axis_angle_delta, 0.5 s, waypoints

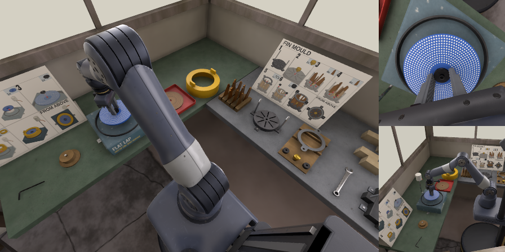R 594 47 135, 0 1 -100, -74 67 0, 30. Base. Camera -4 107 714, 43 -37 -82, -65 -76 0

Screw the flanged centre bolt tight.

position: 0.0 0.0 0.0; rotation: 0.00 0.00 -1.00 30.0; gripper: 0.0
base: 0.0 0.0 0.0
